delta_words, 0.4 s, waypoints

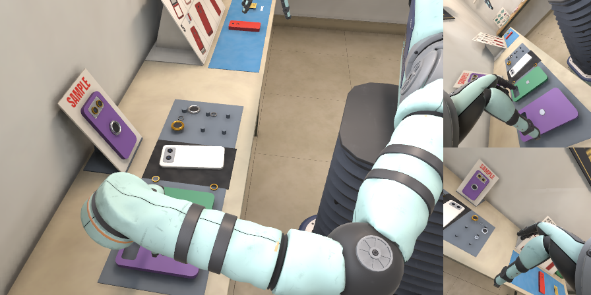R 102 390 848, 0 100 0, -94 0 35, 81, tips 13 -10 103, 18 89 104, 3 89 105. L -109 552 382, 1 100 2, 2 2 -100, 61, tips 13 11 103, 13 -89 104, 5 -37 63. Camera 660, 0 70 72, 100 0 0

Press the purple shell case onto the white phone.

R right 0 tipaway 0t500500500 L left 5 down 59 away 2 cw 10 tipleft 1 close 1t500500500i501500500m500500500
